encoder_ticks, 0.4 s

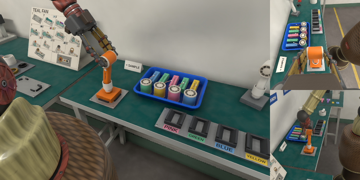R joints -30 13 32 101 -36 62 147, 468 94 198, -1 -60 -80, -100 2 0, 57. Torso joints 257. Camera -23 -287 515, 69 37 -62, 44 -89 -4
1701,2193,2407,3193,1643,2749,3715,57,257

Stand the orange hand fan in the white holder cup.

1685,2217,2411,3176,1630,2773,3739,46,257
